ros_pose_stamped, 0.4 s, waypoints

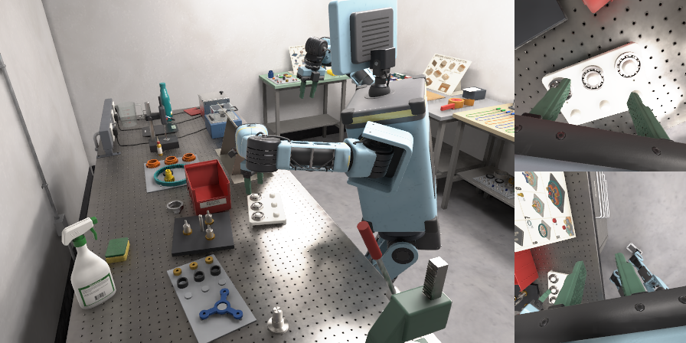R 366 -251 366, 19 -1 -98, -69 -72 -12, 41. L 462 154 114, 1 0 -100, -13 -99 0, 79. Base. Camera -62 1313 833, 36 -81 -46, -92 -38 -5
right_pose: {position: {x: 0.3664, y: -0.2506, z: 0.3655}, orientation: {x: -0.922, y: 0.376, z: -0.089, w: 0.029}}
right_gripper: {position: 0.0413}
left_pose: {position: {x: 0.4620, y: 0.1540, z: 0.1136}, orientation: {x: -0.998, y: 0.068, z: -0.003, w: 0.001}}
left_gripper: {position: 0.0790}
base: {forward: 0.0000, left: 0.0000, turn_left: 0.000}

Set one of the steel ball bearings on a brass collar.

right_pose: {position: {x: 0.3672, y: -0.2501, z: 0.3654}, orientation: {x: -0.922, y: 0.376, z: -0.089, w: 0.029}}
left_pose: {position: {x: 0.4626, y: 0.1544, z: 0.1133}, orientation: {x: -0.998, y: 0.068, z: -0.003, w: 0.000}}
base: {forward: 0.0017, left: 0.0036, turn_left: -0.080}
